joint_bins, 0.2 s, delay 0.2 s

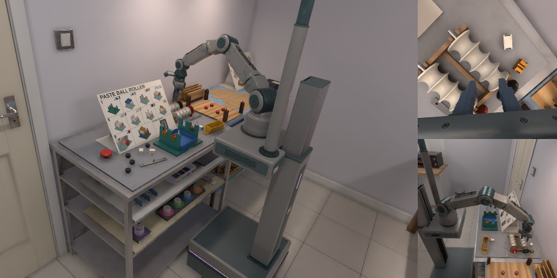R joints 23 57 19 72 -17 45 -55, 712 -130 122, 15 4 -99, 78 -61 9, 35. Torso joints 595. Base. Camera -427 1211 804, 47 -74 -48, -80 -58 12

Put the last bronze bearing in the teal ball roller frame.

125 152 121 90 140 138 163 81 128 128 128 128
